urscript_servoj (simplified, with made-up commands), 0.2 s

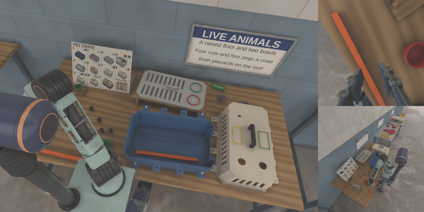R joints -47 29 23 116 -19 38 6, 203 395 134, 1 0 -100, 97 -22 1, 36. Torso joints 314. Base. Camera -221 -220 1192, 58 6 -81, 17 -98 5
servoj([-0.8253, 0.5037, 0.4052, 2.0277, -0.3273, 0.6697, 0.0998])
rq_move(188)
set_torso([0.314])
set_base([0.000, 0.000, 0.0000])

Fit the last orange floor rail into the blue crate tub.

servoj([-0.8797, 0.5635, 0.4276, 1.9530, -0.3666, 0.6979, 0.0617])
